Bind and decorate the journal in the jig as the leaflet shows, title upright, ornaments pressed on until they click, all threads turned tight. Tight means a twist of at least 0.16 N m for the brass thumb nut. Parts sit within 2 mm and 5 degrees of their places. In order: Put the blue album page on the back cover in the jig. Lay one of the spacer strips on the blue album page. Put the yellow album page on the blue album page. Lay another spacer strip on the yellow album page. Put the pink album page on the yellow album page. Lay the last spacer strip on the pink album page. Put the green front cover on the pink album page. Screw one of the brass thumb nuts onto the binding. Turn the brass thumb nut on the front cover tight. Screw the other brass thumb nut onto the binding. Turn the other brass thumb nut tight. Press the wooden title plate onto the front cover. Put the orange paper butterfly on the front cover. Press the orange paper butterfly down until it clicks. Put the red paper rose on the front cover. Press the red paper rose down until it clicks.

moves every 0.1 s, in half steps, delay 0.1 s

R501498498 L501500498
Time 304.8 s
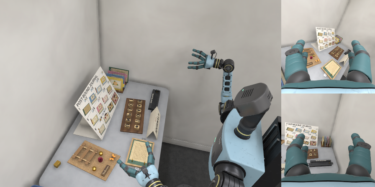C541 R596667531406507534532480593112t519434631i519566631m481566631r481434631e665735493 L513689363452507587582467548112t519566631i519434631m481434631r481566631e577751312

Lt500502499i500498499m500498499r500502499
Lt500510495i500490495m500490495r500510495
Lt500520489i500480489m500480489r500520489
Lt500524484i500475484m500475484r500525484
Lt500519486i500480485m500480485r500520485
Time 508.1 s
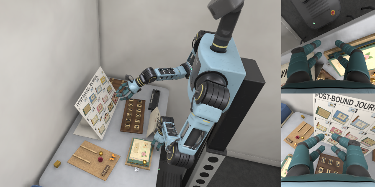C541 R488709478425565486482500598016t519484631i519516631m481516631r481484631e595683522 L551768436494600505441500419033t518525631i519475631m481475631r481523631e558683363

Lr500504501
hold
L502498501r500505501
L505492499
L510478499
L514466496
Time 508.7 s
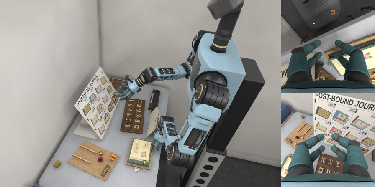C541 R487709478425565486482500598016t519484631i519516631m481516631r481484631e595683522 L552767436494600505441500419033t518525631i519475631m481475631r481526631e558683363

L514462496r500500499
L511464497r500498500
L507476499
Lr500498500
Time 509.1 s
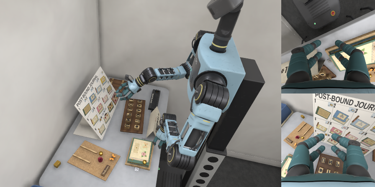C541 R487709478425565486482500598016t519484631i519516631m481516631r481484631e595683522 L553761435493600505441500419033t518525631i519475631m481475631r481526631e558683360

hold
hold
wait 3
L501500498
hold
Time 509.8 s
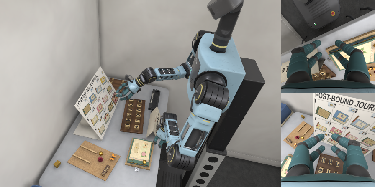C541 R487709478425565486482500598016t519484631i519516631m481516631r481484631e595683522 L554760435494600505441500419033t518525631i519475631m481475631r481525631e558682360

hold
L489496491500490496500
L470492483499480490500
L440484468499462481500
L415476459499446474500
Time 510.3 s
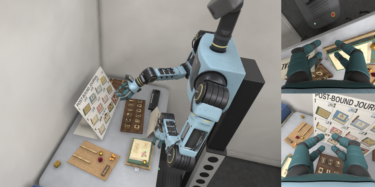C541 R487709478425565486482500598016t519484631i519516631m481516631r481484631e595683522 L551760434497600504447502415033t518525631i519475631m481475631r481525631e558682359

L394466451497428468500
L384460450494416469500
L383458454492406474500
L388460462489398480500
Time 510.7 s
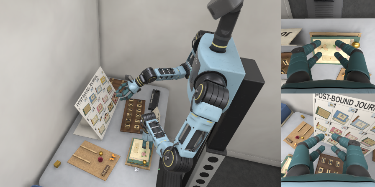C541 R487709478425565486482500598016t519484631i519516631m481516631r481484631e595683522 L532754425513599504489506401033t518525631i519475631m481475631r481525631e553679355

L403468472482394487500
L415480479478390494500
L431492488475390500500
L443502495475388504500
